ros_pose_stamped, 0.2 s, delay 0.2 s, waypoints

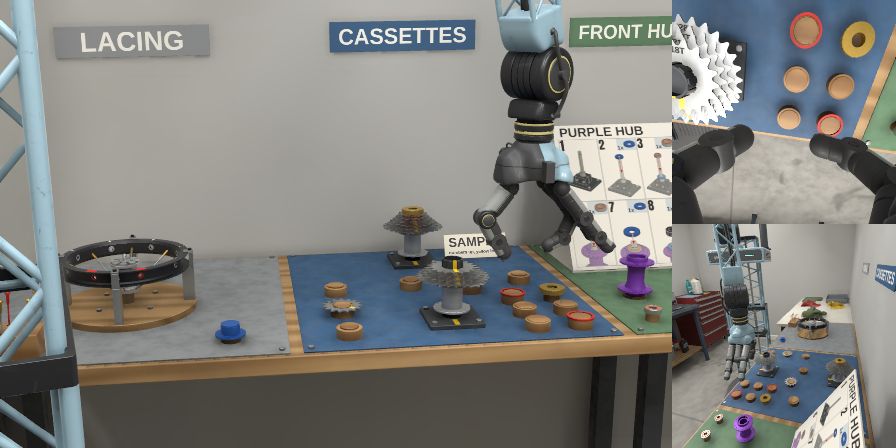R 670 210 123, -1 1 -100, 99 -13 -1, 51, tips 0 -41 167, 30 124 157, 0 34 160, -30 121 161. Base. Camera -48 -920 489, 32 92 -24, 94 -33 -2
pose: {position: {x: 0.6701, y: 0.2102, z: 0.1232}, orientation: {x: -0.752, y: -0.660, z: 0.000, w: 0.006}}
gripper: {position: 0.0514}
thumb: {thumb_x: 0.0000, thumb_y: -0.0409, thumb_z: 0.1667}
index: {index_x: 0.0303, index_y: 0.1242, index_z: 0.1566}
middle: {middle_x: 0.0000, middle_y: 0.0338, middle_z: 0.1604}
ring: {ring_x: -0.0303, ring_y: 0.1206, ring_z: 0.1606}
base: {forward: 0.0000, left: 0.0000, turn_left: 0.000}

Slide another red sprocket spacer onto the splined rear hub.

pose: {position: {x: 0.6858, y: 0.2000, z: 0.1195}, orientation: {x: -0.819, y: -0.574, z: 0.001, w: 0.000}}
gripper: {position: 0.0453}
thumb: {thumb_x: 0.0000, thumb_y: -0.0389, thumb_z: 0.1656}
index: {index_x: 0.0303, index_y: 0.1242, index_z: 0.1576}
middle: {middle_x: 0.0000, middle_y: 0.0323, middle_z: 0.1594}
ring: {ring_x: -0.0303, ring_y: 0.1246, ring_z: 0.1570}
base: {forward: 0.0003, left: 0.0000, turn_left: -0.001}
